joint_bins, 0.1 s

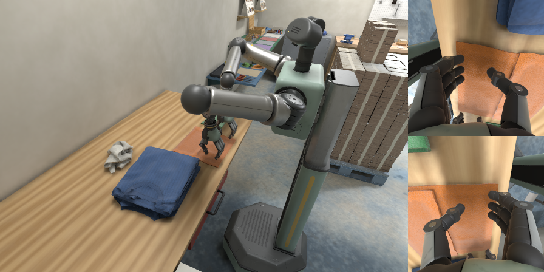R joints 107 13 -112 120 -65 11 16, 363 -26 909, -11 -1 -99, -99 2 11, 44, tips 0 -31 145, 23 31 146, 0 31 147, -23 31 147. L joints 108 39 -117 130 -70 7 -4, 371 174 908, -11 0 -99, 99 -3 -11, 43, tips 0 30 145, 23 -30 147, 0 -30 146, -23 -30 147. Torso joints 725. Base. Camera 78 1070 1635, 30 -78 -55, -93 -38 3

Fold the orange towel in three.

127 125 125 132 130 119 134 80 128 128 128 128 128 128 128 128 128 128 128 128 125 129 126 132 130 118 130 75 128 127 128 128 128 128 128 128 128 128 128 128 128 128 128 128
